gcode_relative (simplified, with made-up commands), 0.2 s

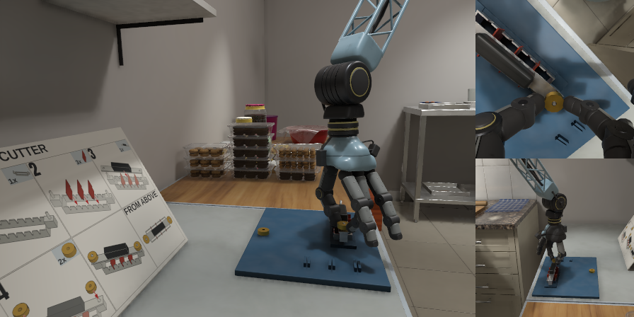R 682 -92 70, -2 6 -100, -29 95 6, 22, tips 0 -24 175, 30 100 174, 0 21 177, -30 99 175. Camera 1005 537 334, -16 -97 -19, -99 17 -2

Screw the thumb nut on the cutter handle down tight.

G91 G1 X0.3 Y0.2 Z-0.4 A0.0 B0.0 C0.9 S6.6
M100 (thumb) 0.0 -1.2 0.3
M100 (index) 0.0 -1.5 0.7
M100 (middle) 0.0 2.1 0.7
M100 (ring) 0.0 -1.9 1.2
